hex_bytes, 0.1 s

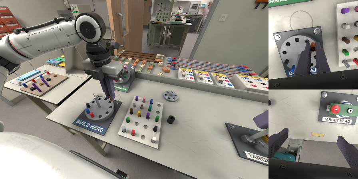R 340 180 68, 0 100 0, 93 0 -36, 128. L -107 300 277, 1 100 0, 95 -1 -31, 11. Base. Head 21 43. Camera 382, 0 68 73, 100 0 0

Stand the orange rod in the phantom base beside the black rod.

8008008008008008000007D070080A800800800F31800800800800800
